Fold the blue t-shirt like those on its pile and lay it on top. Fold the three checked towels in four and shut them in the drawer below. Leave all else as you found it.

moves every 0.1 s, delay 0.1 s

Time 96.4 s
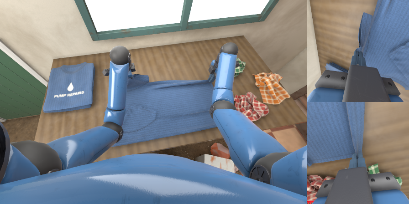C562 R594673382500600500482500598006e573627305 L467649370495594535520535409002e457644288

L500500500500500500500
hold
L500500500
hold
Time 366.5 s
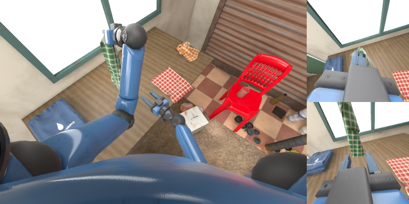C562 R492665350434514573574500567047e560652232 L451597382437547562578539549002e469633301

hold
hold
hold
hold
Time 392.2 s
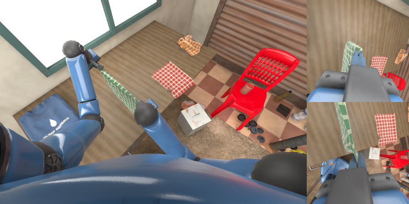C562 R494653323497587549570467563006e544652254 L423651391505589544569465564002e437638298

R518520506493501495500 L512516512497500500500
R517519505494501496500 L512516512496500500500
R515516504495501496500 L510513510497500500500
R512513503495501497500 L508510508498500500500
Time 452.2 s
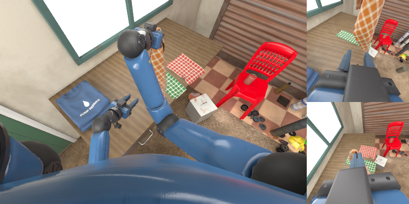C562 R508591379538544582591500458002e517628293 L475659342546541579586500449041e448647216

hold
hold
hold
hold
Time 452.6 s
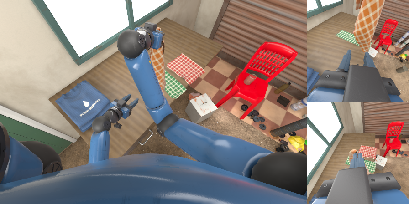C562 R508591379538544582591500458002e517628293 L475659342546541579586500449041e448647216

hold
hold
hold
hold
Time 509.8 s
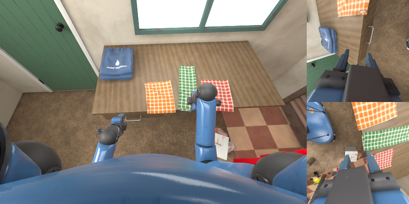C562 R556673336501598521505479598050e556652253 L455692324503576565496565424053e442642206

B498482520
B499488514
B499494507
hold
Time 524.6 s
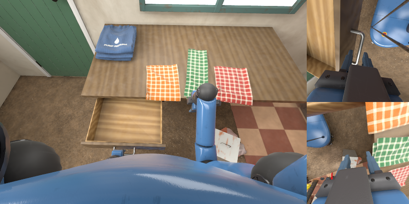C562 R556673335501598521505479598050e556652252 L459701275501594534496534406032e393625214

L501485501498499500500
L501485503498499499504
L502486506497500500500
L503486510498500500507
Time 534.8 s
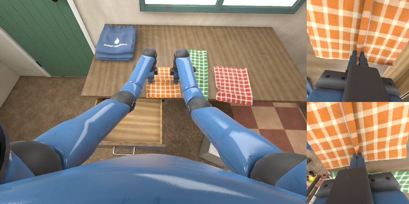C562 R539685388500600500503500600004e548626308 L497685389500600500497500400011e471622313

R500484500502500500500 L500484500501500500500
R500482500502500500500 L500481500502500500500
R500480500502500500500 L500481500502500500500
R500478500502500500500 L500479500502500500500
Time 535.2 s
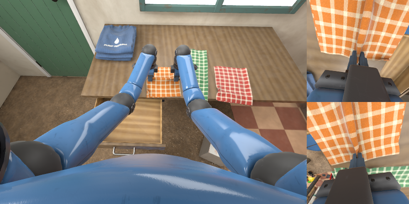C562 R539678388500600503503497600004e548627307 L497678390500600503497503400011e470623312

R500478500502500500500 L500478499502500500500
R500477500503500500500 L500477499503500500500
R500476500505500500500 L500477500505500500500
R500476500506500499500 L500476500506500500500
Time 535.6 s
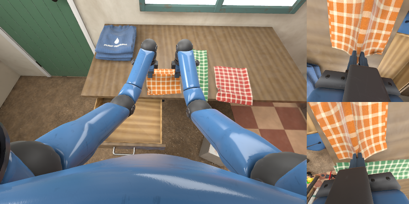C562 R539668388500600507503493600004e548628306 L497668389500600508497508400011e470625310

R500477499506500499500 L500476500506500500500
R499478500506500500500 L500477500506500500500
R499478500506500500500 L501479499505500500500
R500480500505501500500 L501480500505500500500
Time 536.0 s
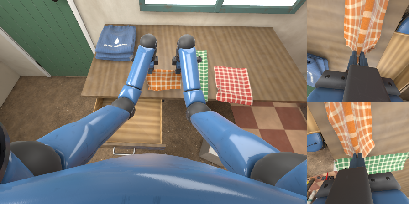C562 R539658388501599517503483599004e548629304 L497658389500599517497517401011e470627309

R500482499504500500500 L500482500505500500500
R500484499504500500500 L500484499504500500500
R500487500503500500500 L500487499503500500500
R500493500502500500500 L500493500
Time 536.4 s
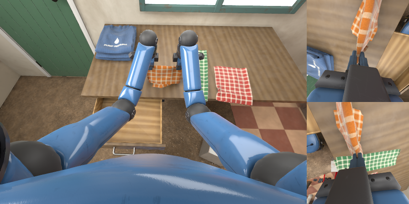C562 R539651388501597523503477597003e548630304 L497651389500597523497523403011e471627308

L500498500
hold
hold
hold
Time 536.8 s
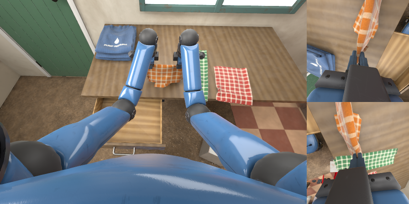C562 R539650388501597524503476597003e548630304 L497650389500597524497524403011e471627308

hold
R499499499
hold
hold
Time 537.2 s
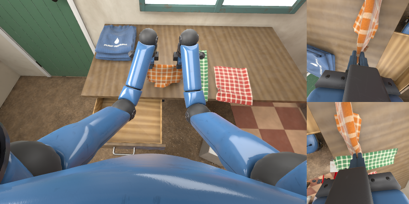C562 R539649388501597524503476597003e548630304 L497650389500597524497524403011e471627308

hold
hold
hold
hold
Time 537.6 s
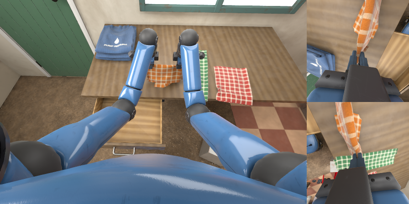C562 R539650388501597524503476597003e548630304 L497650389500597524497524403011e471627308

hold
hold
R500498500 L500499500
R500495500e500495500 L500495500e499496500
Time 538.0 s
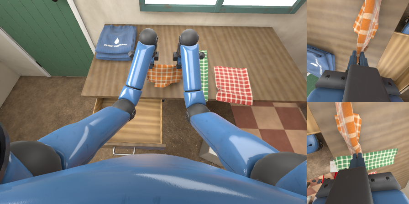C562 R539649388501597524503476597003e548630304 L497649389500597524497524403011e471627308

R500489500e500489500 L500489499e499490500
R500483499e500483500 L500483499e499484499
R500478499e500480500 L500479499e500480500
R499474499e500478502 L500474500e500478501
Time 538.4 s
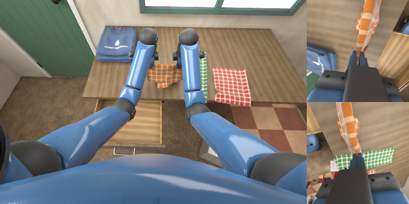C562 R539649388501597524503476597003e548630304 L497649389500597524497524403011e471627308

R500475500e499478502 L500474500e500478501
R500478500e500479501 L500478500e500479500
R500480500e500480500 L500480500e499480500
R500480500e500480500 L500480500e499480500
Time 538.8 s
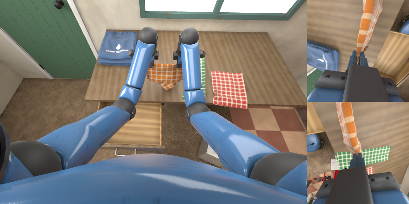C562 R539648388501597524503476597003e548629304 L497648389500597524497524403011e471627308

R500479500e500480500 L500479500e499480500
R500479500e500480500 L500479499e500480500
R500480499e500480500 L500480499e499481499
R500481499e500480499 L500481500e499480499
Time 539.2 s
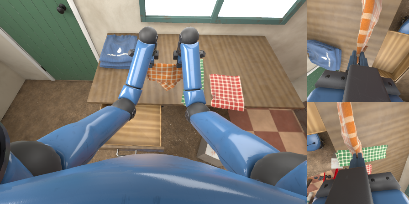C562 R539648388501597524503476597003e548629304 L497648389500597524497524403011e471627308

R500479500e500479500 L500479500e499479500
R500479500e500479500 L500478500e499479500
R500479500e500479500 L500478500e500480500
R500480499e500480500 L500480499e499480500
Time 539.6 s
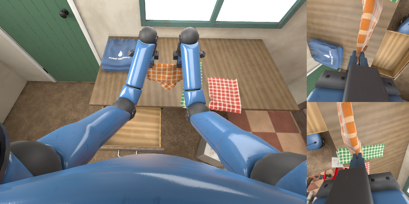C562 R539648388501597524503476597003e548629304 L497648389500597524497524403011e471627309

R500480499e500480500 L500481499e499481499
R500483500e500481499 L500484500e499482498
R500489500e500485498 L500489500e499485498
L500495500
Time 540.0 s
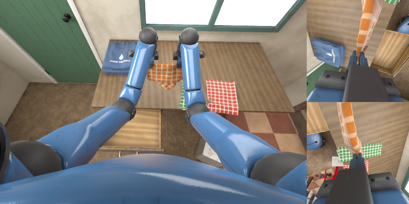C562 R539649388501597524503476597003e548630304 L497649389500597524497524403011e471627308

R500499499
hold
hold
hold
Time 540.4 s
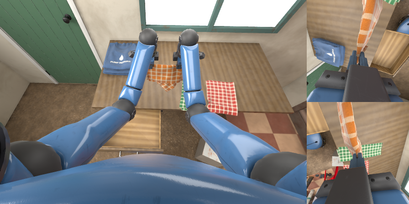C562 R539650388501597524503476597003e548630303 L497650389500597524497524403011e471627308

hold
hold
R500499500
hold
hold
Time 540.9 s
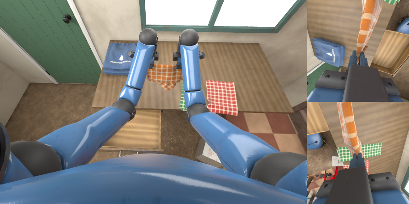C562 R539649388501597524503476597003e548630304 L497649389500597524497524403011e471627308

R499499499500500498500 L500503498499500497500
R499499497500500497500 L499506497499500494500
R499500496500500496500 L498508496499500493500
R499500496500500496500 L499509496499501492500
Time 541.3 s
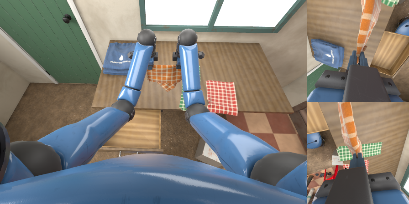C562 R539649387504597524502476597003e546630303 L497652389506597523498523403011e468629307

R499500497500500495500 L500510496498501492500
R499500497500500494500 L501511496498500491500
R499500496500500494500 L502512496498500490500
R499500496500500494500 L501513495498501489500
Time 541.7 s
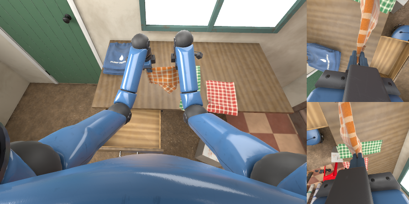C562 R538650386511596524500476597003e544631302 L497656387519596520501521402011e464632305

R499500495500500494500 L502513495497501489500
R498500495500500493500 L502513495497500488500
R498500495500500493500 L503514494497501488500
R498500494500500493500 L504514494498501488500
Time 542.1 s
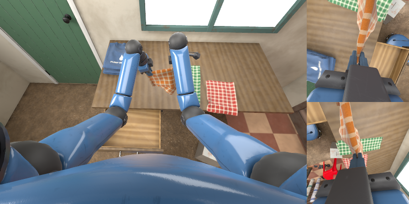C562 R538650384521595524498476597003e542631301 L498662385535592516503516401011e460635302

R499500494500500492500 L505515495498501487500
R499500494500500492500 L505515495497501487500
R499501495500500492500 L505515494497501487500
R499501495500501492500 L506514494498501487500
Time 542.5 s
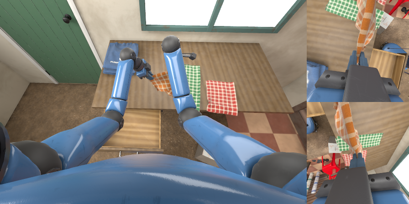C562 R537650381532592523495477597003e539632299 L500669383553584511504511401011e456638299

R498500495500500492500 L507513494498502487500
R498500494500500493500 L507514494498502487500
R498500494500500493500 L508513495498502487500
R499500495499500492500 L508512495498502487500
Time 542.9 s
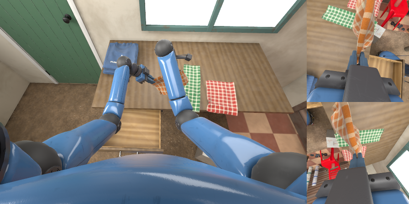C562 R536651379542588523493478597003e536633297 L503676380569572507503507400011e453639297

R499501495499500493500 L508511495498502488500
R499501496500500493500 L509511494498502488500
R499501496500500493500 L509510495498501489500
R499500495500500494500 L508509495498501490500
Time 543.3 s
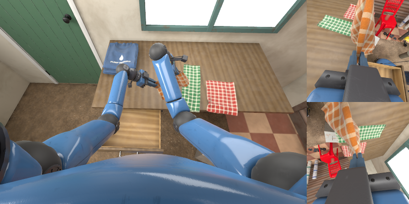C562 R536651377552583522491480597003e534633296 L507681378581558503501503400011e452639297

R499500495500500494500 L507507496499502490500
R499500496500500494500 L507507496499502491500
R499500497500500495500 L508507496499502492500
R499500497500500496500 L507506496499501492500
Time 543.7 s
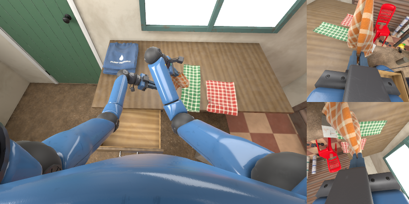C562 R535651376559578522489481597003e532634294 L511684376589546499499501400012e452637300

R500500497500500496500 L506504497499501493500
R500500497500500496500 L505503497499501495500
L503502498500501497500
L501501499500500499500
